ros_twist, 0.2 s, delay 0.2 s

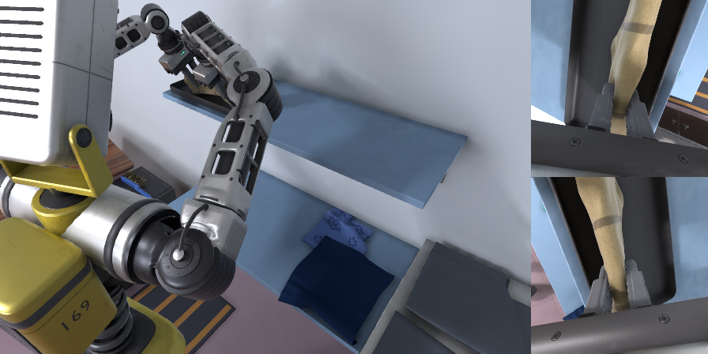R 569 54 496, 44 1 -90, 88 -22 42, 17. L 599 176 497, 39 -19 -90, -88 22 -43, 16. Base. Camera -149 -441 873, 69 36 -63, 45 -89 -3

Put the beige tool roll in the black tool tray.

right_twist: {linear: {x: 0.050, y: -0.014, z: -0.017}, angular: {x: 0.02, y: 0.08, z: 0.00}}
right_gripper: {position: 0.015}
left_twist: {linear: {x: 0.049, y: -0.013, z: -0.022}, angular: {x: 0.03, y: 0.13, z: 0.03}}
left_gripper: {position: 0.014}
cmd_vel: {linear: {x: 0.000, y: 0.000}, angular: {z: 0.00}}
